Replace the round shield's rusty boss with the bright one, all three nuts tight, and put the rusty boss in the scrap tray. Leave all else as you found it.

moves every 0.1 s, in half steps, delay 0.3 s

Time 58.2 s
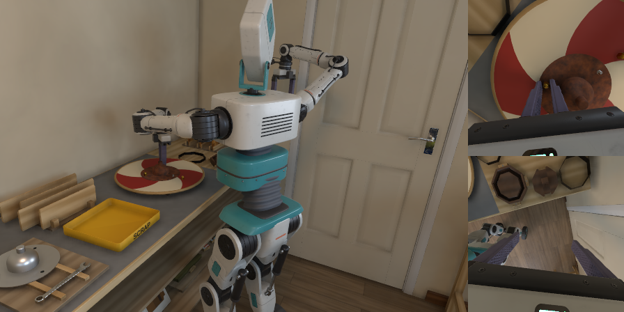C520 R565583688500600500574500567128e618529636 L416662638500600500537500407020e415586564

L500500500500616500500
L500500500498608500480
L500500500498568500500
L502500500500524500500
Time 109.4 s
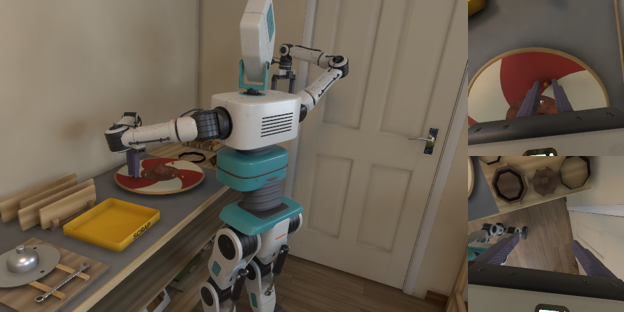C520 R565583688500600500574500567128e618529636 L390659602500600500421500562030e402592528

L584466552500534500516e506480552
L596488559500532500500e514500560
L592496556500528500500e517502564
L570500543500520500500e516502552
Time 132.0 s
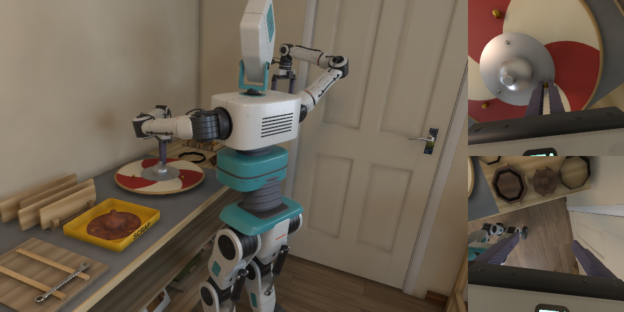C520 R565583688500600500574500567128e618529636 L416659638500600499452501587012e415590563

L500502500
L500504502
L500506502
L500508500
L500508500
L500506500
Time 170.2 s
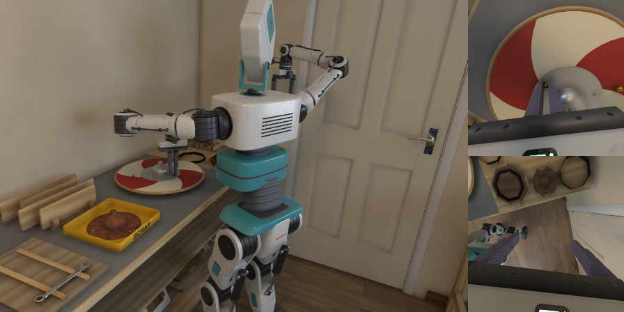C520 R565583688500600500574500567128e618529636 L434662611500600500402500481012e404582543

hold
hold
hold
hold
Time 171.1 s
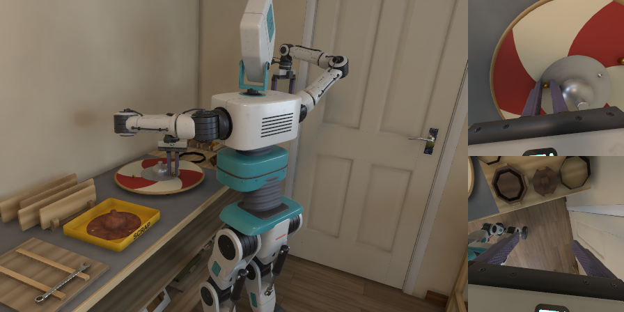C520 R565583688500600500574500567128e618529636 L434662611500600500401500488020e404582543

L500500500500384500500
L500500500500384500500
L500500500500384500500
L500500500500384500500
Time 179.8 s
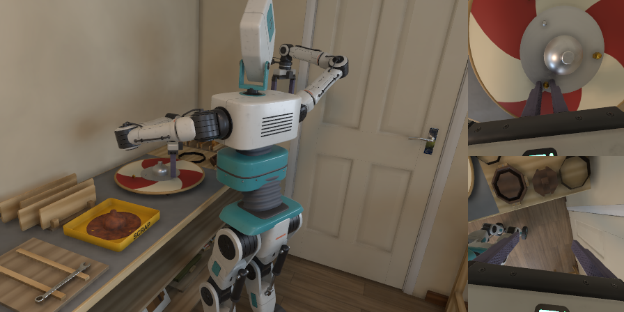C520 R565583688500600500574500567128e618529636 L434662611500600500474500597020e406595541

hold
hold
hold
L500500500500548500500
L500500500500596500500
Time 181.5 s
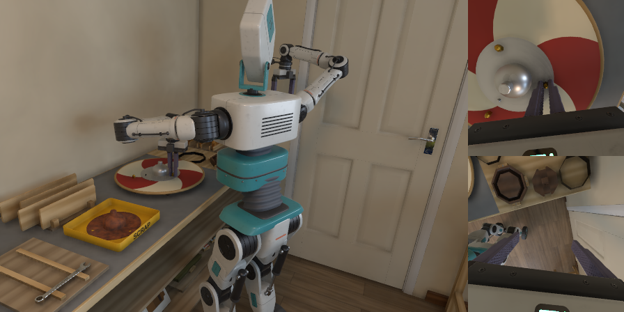C520 R565583688500600500574500567128e617529636 L434662611500600500593500463012e404587542

L500502500500616500500
L500502500500616500500
L502502500500616500500e499484502
L502502500500616500500
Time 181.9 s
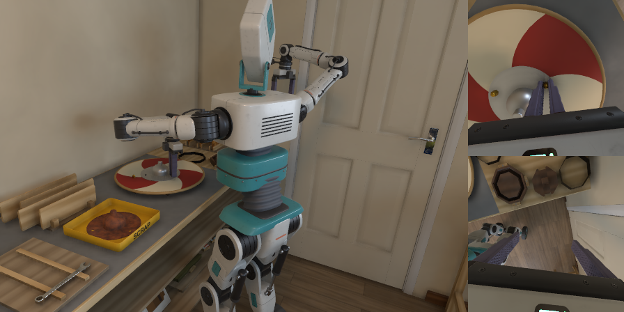C520 R565583688500600500574500567128e618529636 L434662611500600500532500405012e404586542

L502502500500616500500
L502502500500616500500
L502502500500616500500
L500502500500616500500
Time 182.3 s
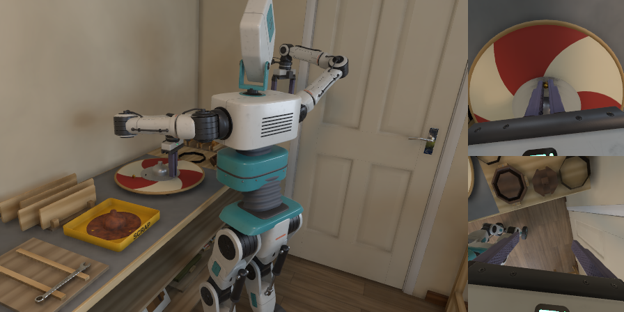C520 R565583688500600500574500567128e618529636 L434662611500600500448500415012e404583543

L500502500500616500500
L500502500500608500510
L500502500500568500508
L500502500500524500500
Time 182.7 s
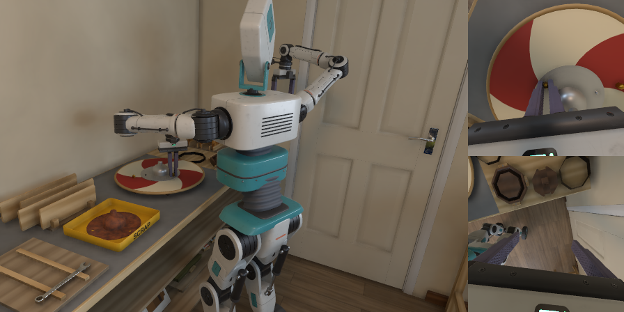C520 R565583688500600500574500567128e618529636 L434662611500600500401500485012e404582543

hold
L500498500
L500498500
hold
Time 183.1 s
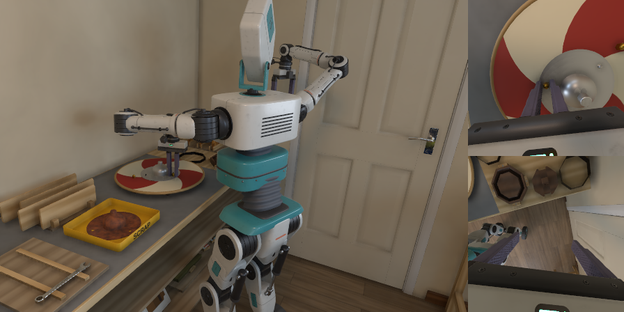C520 R565583688500600500574500567128e618529636 L434663611500600500401501516020e404582543

hold
L500500500500452500500
L500500500500404500500
L500500500500386500500e500500500
L500500500500384500500
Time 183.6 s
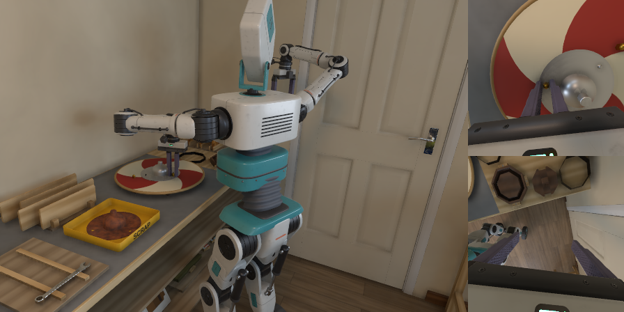C520 R565583688500600500574500567128e618529636 L434662611500600500401500515020e404581543

L500500500500384500500
L500500500500384500500
L500500500500384500500
L500500500500384500500
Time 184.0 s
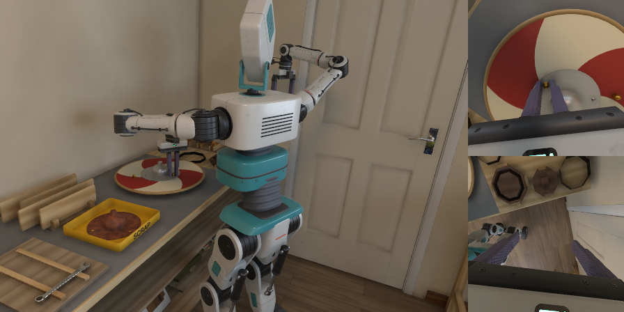C520 R565583688500600500574500567128e618529636 L434662611500600500426500432020e404583543

L500500500500384500500
L500500500500384500500
L500502500500384500500
L500500502502384500500
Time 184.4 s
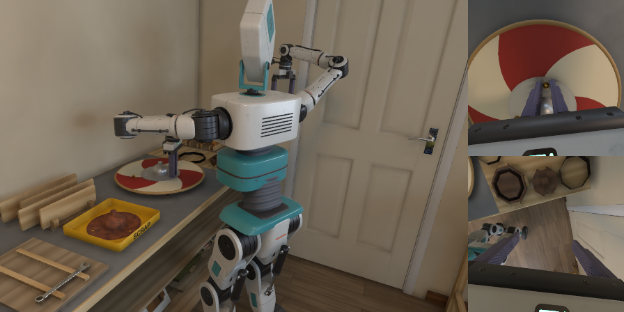C520 R565583688500600500574500567128e618529636 L434662611500600500505500400020e404585543

L500500500502384500500
L500500498500384500500e500502498
L500500500500384500500
L500500502500384500500
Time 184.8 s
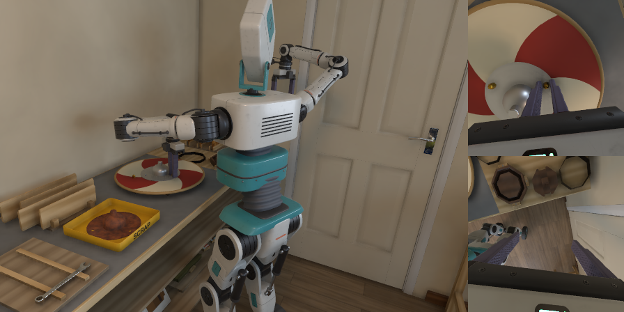C520 R565583688500600500574500567128e618529636 L434662611500600500580500439020e404588542

L500500500500384500500
L500500500500384500500
L500500500500384500500
L500500500500384500500
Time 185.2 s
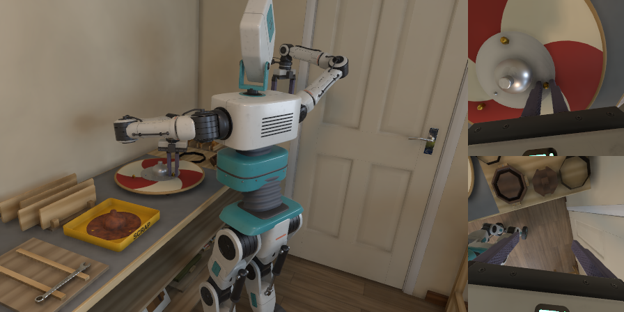C520 R565583688500600500574500567128e618529636 L434662611500600500598500522020e404589542

L500500500500384500500
L500500500500384500500
L502502500500386500500
L500500500500394500480
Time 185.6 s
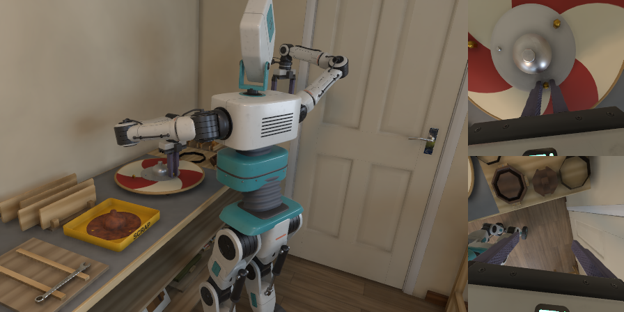C520 R565583688500600500574500567128e618529636 L434662611500600500546500589020e405592542

L500500500500432500500e500500500
hold
L500500500500496500500
hold
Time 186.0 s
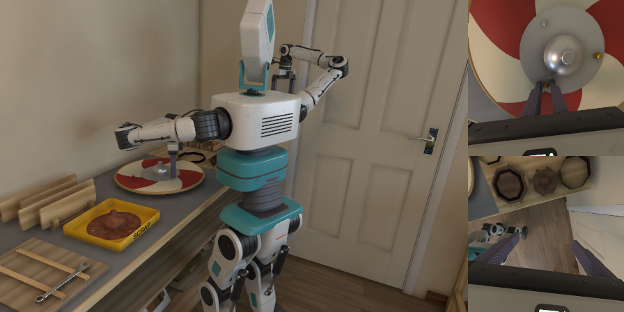C520 R565583688500600500574500567128e618529636 L434662611500600500474500597020e406595541

hold
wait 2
L500500500500550500500
L500500500500598500500
L500500500500614500500
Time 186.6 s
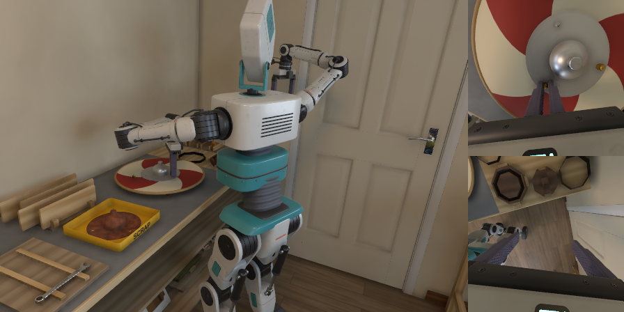C520 R565583688500600500574500567128e618529636 L434662611500600500464500593012e405594541

L500500500500614500500
L500500500500616500500
L500500500500616500500
L500500500500616502500
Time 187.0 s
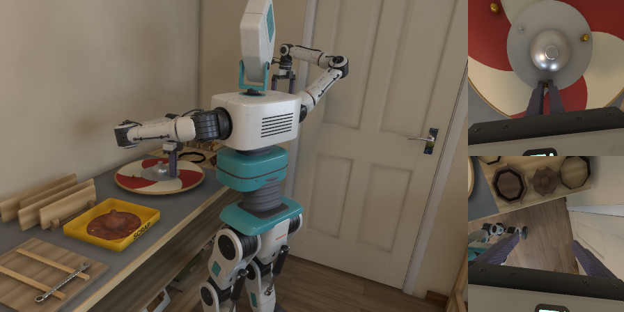C520 R565583688500600500574500567128e618529636 L434662611500600500530500595012e405592542

L500500500500616502500
L500500500500616500500
L500500500500616500500
L500500500500616500500
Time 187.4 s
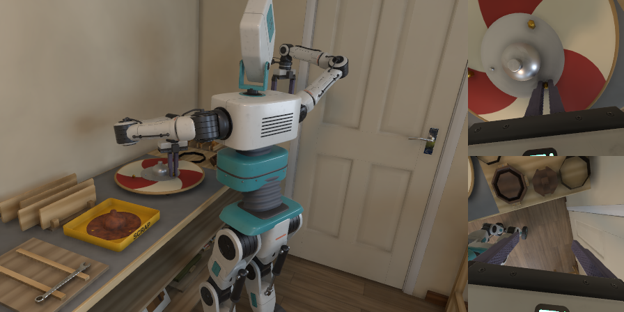C520 R565583688500600500574500567128e618529636 L434662611500600500596500528012e404590542

L500500500500616500500e499484504
L500500500500616500500
L500500500500616500500
L500500500500616500500
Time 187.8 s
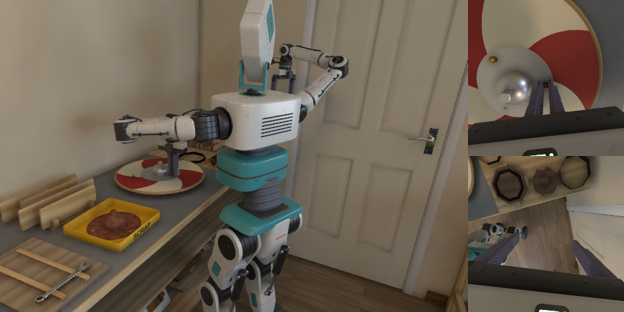C520 R565583688500600500574500567128e618529636 L434663611500600500583500444012e404587542

L500500500500616500500
L500500500500616500500
L500500500500616500500
L500500500500616500500
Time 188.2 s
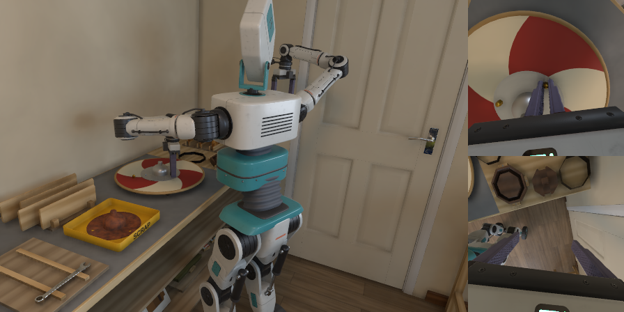C520 R565583688500600500574500567128e618529636 L434663611500600500521500402012e404585543

L500500500500616500500
L500500500500616500500e499484502
L500500500500616500500
L500500500500616500500
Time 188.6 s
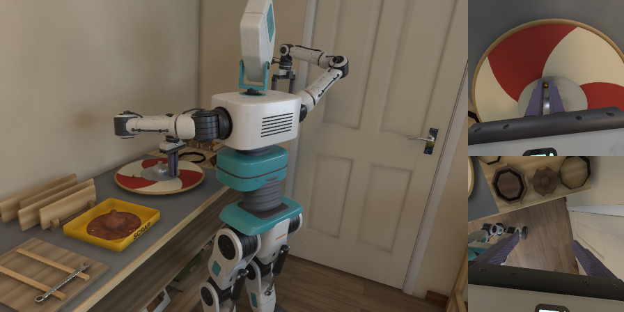C520 R565583688500600500574500567128e618529636 L434663611500600500439500421012e404584543

L500500500500608500510
L500500500500568500508
hold
hold
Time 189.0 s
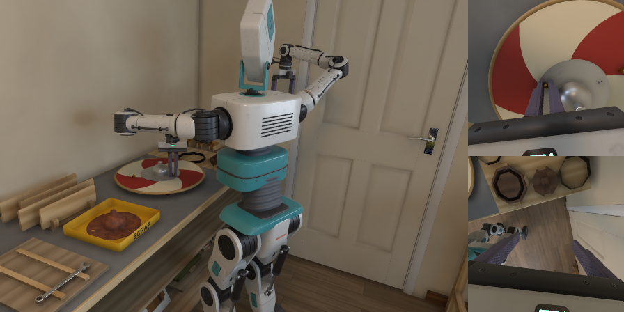C520 R565583688500600500574500567128e618529636 L434663611500600500400500495012e404581544

hold
hold
hold
hold
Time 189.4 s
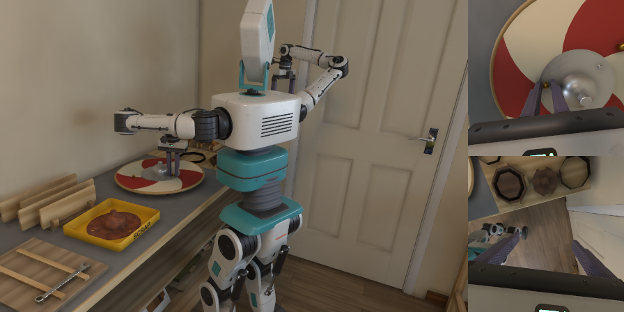C520 R565583688500600500574500567128e618529636 L434663611500600499401500515020e404581544

L500500500502452500500
L500500500502404500500
L500500500500386500500
L500500500500384500500
L500502500500384500500
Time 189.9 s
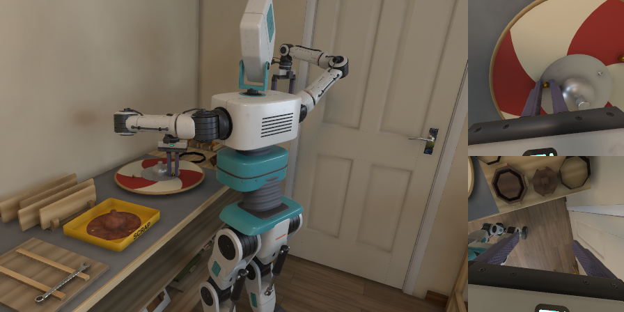C520 R565583688500600500574500567128e618529636 L434663611500600500402500480020e404582543

L500500500500384500500e500502500
L500500500500384500500
L500500500500384498500
L500500500500384498500
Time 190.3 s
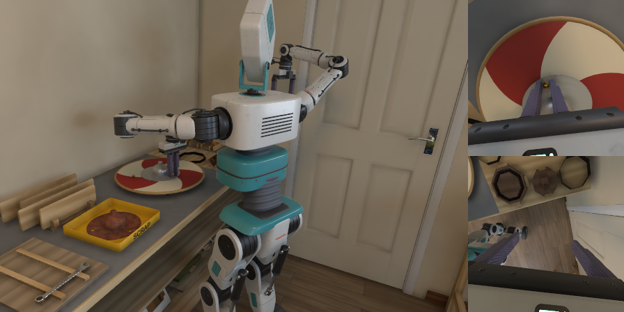C520 R565583688500600500574500567128e618529636 L434663611500600500443500418020e404584543

L500500500500384500500
L502500500500384500500
L500500500500384500500
L500500500500384500500
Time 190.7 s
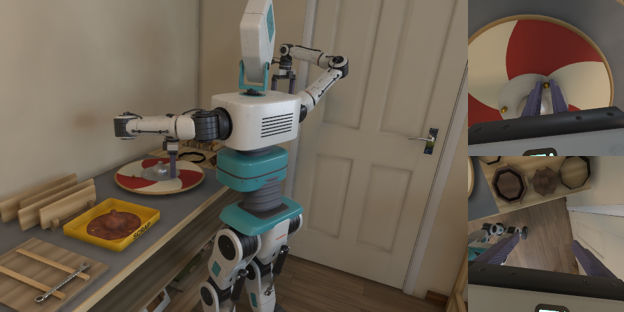C520 R565583688500600500574500567128e617529636 L434663611500600500526500404020e404585543

L500500500500384500500
L500500500500384502500
L500500500500384502500e500502498
L500500500500386500500
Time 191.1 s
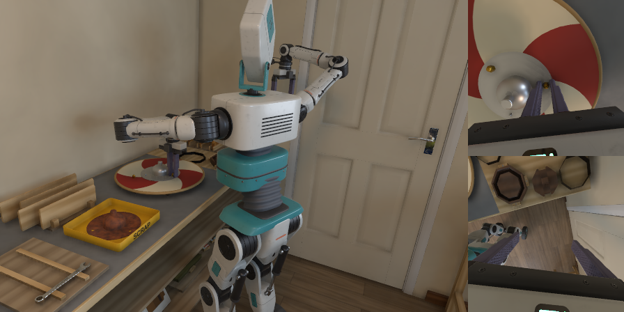C520 R565583688500600500574500567128e617529636 L434663611500600500591500458020e404587542

L500500500500386500500
L500502500500384500500
L500500500502384500500
L500500500500384500500
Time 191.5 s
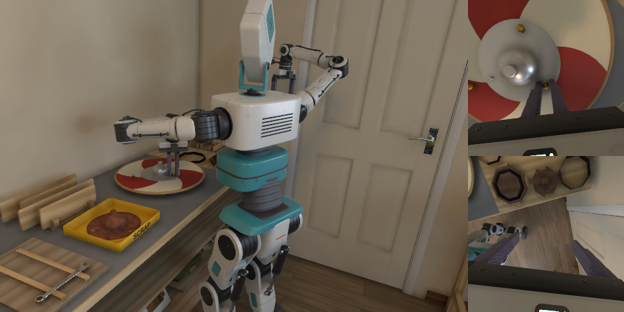C520 R565583688500600500574500567128e617529636 L434663611500600500586500552020e404590542

L500500500500384500500
L500500500500384500500
L500500500500392500480
L500500500500432500500
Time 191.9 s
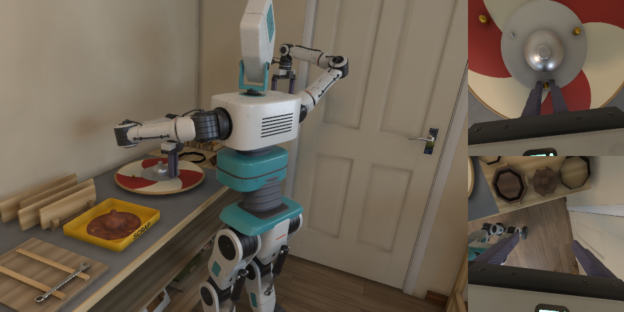C520 R565583688500600500574500567128e617529636 L434663611500600500526500597020e405592542

L500500500500476500500
L500500500
hold
hold
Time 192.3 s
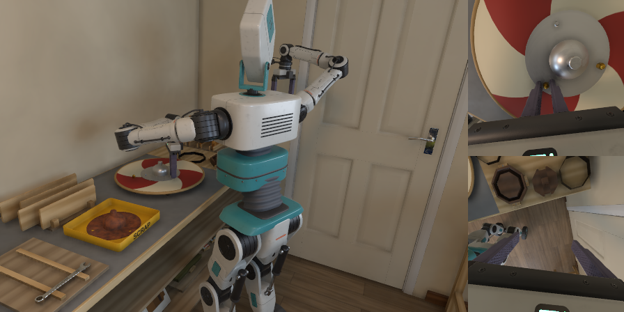C520 R565583688500600500574500567128e617529636 L434663611500600500464500593020e406595541

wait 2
L500500500500548500500
L500500500500598500500
L500500500500614500500
L500500500500616500500e496482501
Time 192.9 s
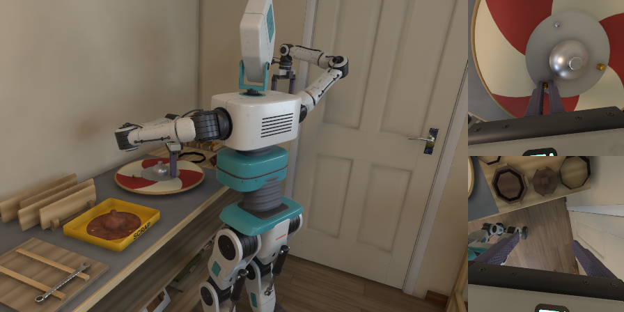C520 R565583688500600500574500567128e617529636 L434663611500600500477500597012e405595541

L500500500500616500500
L500500500500616500500
L500500500500616500500
L500500500500616500500
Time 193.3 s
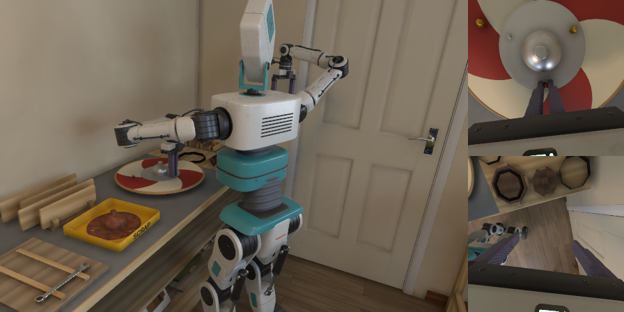C520 R565583688500600500574500567128e617529636 L434663611500600500551500586012e405592542

L500500500500616500500
L500500500500616500500
L500500500500616500500
L500500500500616500500e499486502
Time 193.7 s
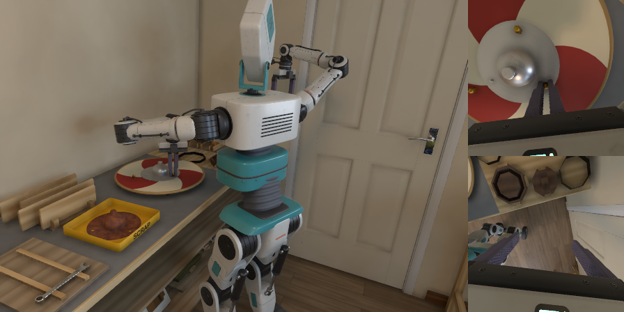C520 R565583688500600500574500567128e618529636 L434663611500600500600500506012e404589542

L500500500500616500500
L500500500500616500500
L500500500500616500500
L500500500500616500500
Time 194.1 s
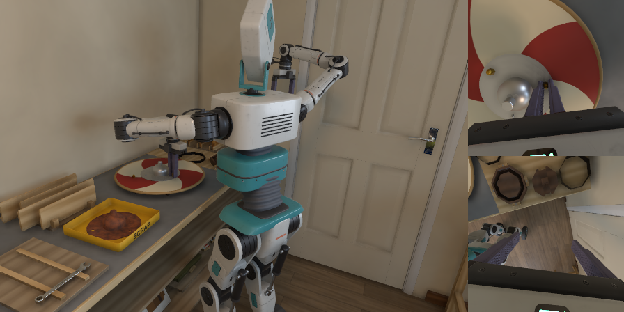C520 R565583688500600500574500567128e618529636 L434663611500600500576500435012e404587542

L500500500500618500500
L500500500500618500500
L500500500500618500500
L500500500500608500500e499486502
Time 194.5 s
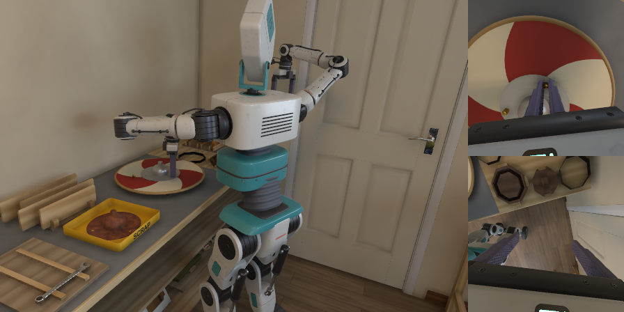C520 R565583688500600500574500567128e618529636 L434663611500600500499500400012e404585543

L500500500500568500500
L500500500500528500500
hold
hold
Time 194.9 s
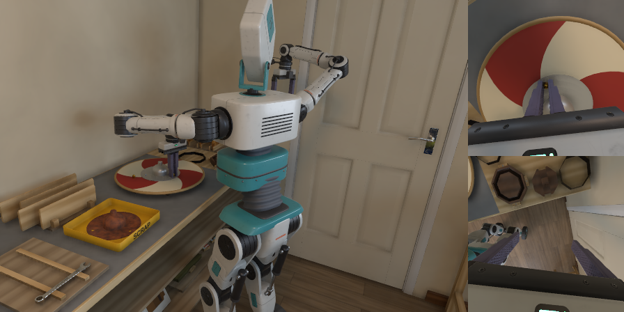C520 R565583688500600500574500567128e618529636 L434663611500600500429500430012e404583543

L500500500500504500518
hold
hold
hold
hold
